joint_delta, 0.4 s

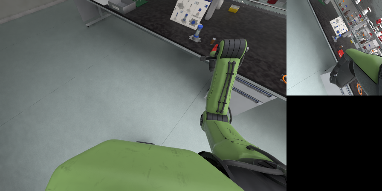R joints 34 17 107 -104 -4, 578 -308 1210, -4 -29 -96, 99 -11 0, 0, tips 14 36 123, 18 48 125, 7 44 68, -10 41 60. Torso joints 914. Base. Camera 115 9 1652, 48 6 -87, 13 -99 0

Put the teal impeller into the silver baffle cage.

R499502503498501500t501503499i500499500m500501500r500500499 B516498367
